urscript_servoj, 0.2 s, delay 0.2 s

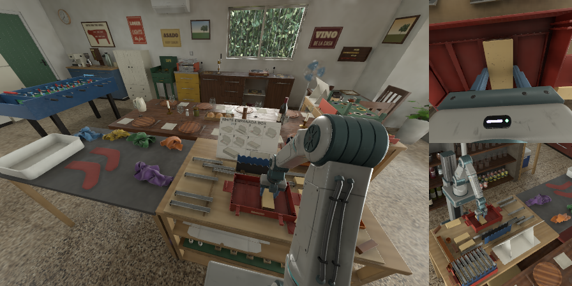R joints 6 28 5 119 -4 33 2, 496 -18 74, 0 0 -100, -3 -100 0, 55. Torso joints 519. Base. Camera 10 167 726, 79 16 -59, 20 -98 0
servoj([0.1128, 0.4873, 0.0832, 2.0706, -0.0631, 0.5836, 0.0426])
rq_move(128)
set_torso([0.519])
set_base([0.000, 0.000, 0.0000])

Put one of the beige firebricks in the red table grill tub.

servoj([0.1173, 0.4915, 0.0872, 2.0695, -0.0628, 0.5841, 0.0334])
rq_move(105)
set_base([0.000, 0.000, -0.0001])
